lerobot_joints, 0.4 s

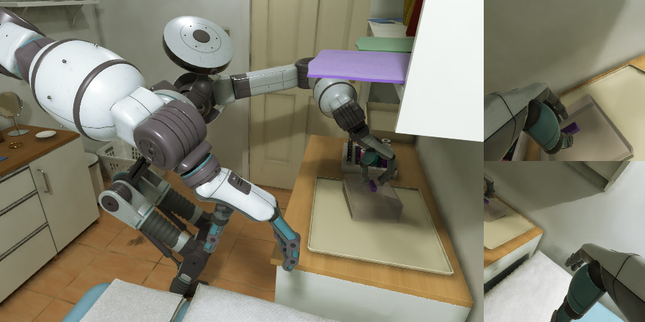R joints 66 138 -46 109 -36 39 153, 472 -685 290, 0 0 -100, 100 0 0, 119, tips 21 -14 152, 30 130 154, 6 130 155. L joints 137 23 -99 100 62 -80 88, 807 -58 121, 1 0 -100, -99 -11 -1, 31, tips 22 -32 153, 30 -83 154, 6 -83 154. Torso joints 279. Base. Camera 551 -1133 701, -18 87 -45, 98 20 0
{"right_j1.pos": 65.8, "right_j2.pos": 138.1, "right_j3.pos": -45.7, "right_j4.pos": 109.0, "right_j5.pos": -35.8, "right_j6.pos": 39.2, "right_j7.pos": 153.2, "right_grip.pos": 100, "right_thumb_x.pos": 21.3, "right_thumb_y.pos": -13.6, "right_thumb_z.pos": 151.9, "right_index_x.pos": 30.0, "right_index_y.pos": 129.6, "right_index_z.pos": 153.6, "right_middle_x.pos": 5.7, "right_middle_y.pos": 130.3, "right_middle_z.pos": 154.5, "left_j1.pos": 137.1, "left_j2.pos": 23.2, "left_j3.pos": -99.1, "left_j4.pos": 100.2, "left_j5.pos": 61.5, "left_j6.pos": -80.1, "left_j7.pos": 87.8, "left_grip.pos": 26, "left_thumb_x.pos": 21.5, "left_thumb_y.pos": -32.2, "left_thumb_z.pos": 153.5, "left_index_x.pos": 29.7, "left_index_y.pos": -83.1, "left_index_z.pos": 154.2, "left_middle_x.pos": 5.9, "left_middle_y.pos": -83.5, "left_middle_z.pos": 154.2, "t1.pos": 278.8, "forward.pos": 0.0, "left.pos": 0.0, "turn_left.pos": 0.0}

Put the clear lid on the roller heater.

{"right_j1.pos": 65.8, "right_j2.pos": 138.1, "right_j3.pos": -45.7, "right_j4.pos": 109.0, "right_j5.pos": -35.8, "right_j6.pos": 39.3, "right_j7.pos": 153.2, "right_grip.pos": 100, "right_thumb_x.pos": 21.2, "right_thumb_y.pos": -13.5, "right_thumb_z.pos": 151.9, "right_index_x.pos": 30.0, "right_index_y.pos": 129.5, "right_index_z.pos": 153.6, "right_middle_x.pos": 5.7, "right_middle_y.pos": 130.2, "right_middle_z.pos": 154.5, "left_j1.pos": 135.7, "left_j2.pos": 23.5, "left_j3.pos": -99.5, "left_j4.pos": 100.8, "left_j5.pos": 60.0, "left_j6.pos": -79.3, "left_j7.pos": 88.2, "left_grip.pos": 17, "left_thumb_x.pos": 21.5, "left_thumb_y.pos": -38.2, "left_thumb_z.pos": 152.4, "left_index_x.pos": 29.7, "left_index_y.pos": -78.5, "left_index_z.pos": 154.2, "left_middle_x.pos": 5.9, "left_middle_y.pos": -76.8, "left_middle_z.pos": 154.3, "t1.pos": 278.8, "forward.pos": -0.1, "left.pos": 0.2, "turn_left.pos": 0.0}
